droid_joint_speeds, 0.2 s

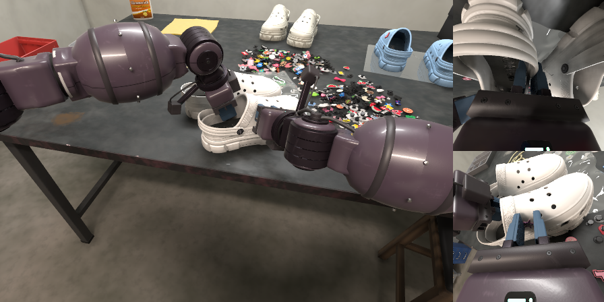R joints 98 48 -70 105 1 -52 -85, 804 33 89, 84 44 -32, 38 -89 -26, 20. L joints 102 58 -61 89 72 -69 -7, 839 130 61, 31 -22 -93, 85 50 16, 13. Torso joints 75. Camera 339 18 403, 72 16 -68, 22 -98 0

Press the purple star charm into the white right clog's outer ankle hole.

[0.06, 0.03, -0.08, 0.05, 0.02, -0.10, 0.05, 1.00, 0.01, 0.00, 0.00, 0.00, 0.00, -0.01, 0.02, 1.00, 0.000]
